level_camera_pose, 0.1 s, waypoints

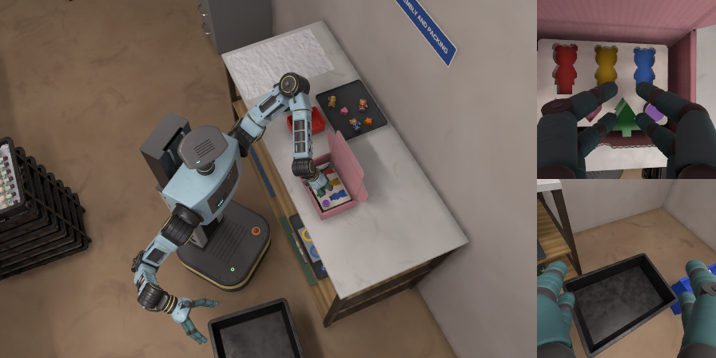R -263 1583 247, 79 53 -30, -23 -20 -95, 112, tips 19 -66 131, 19 66 131, -19 66 131, -19 -66 131. L 178 1618 781, 44 90 9, 39 -10 -92, 17, tips 19 16 131, 19 -16 131, -19 -17 131, -19 17 131. Base. Camera 2519, -3 89 45, 100 3 0
R434896312579553470477480405112t500500500i500500500m500500500r500500500 L545904445544590509539490408017t500500500i500500500m500500500r500500500 B500500500

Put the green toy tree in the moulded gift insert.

L545908445544589509539490408017i500499500m500507498r500491497
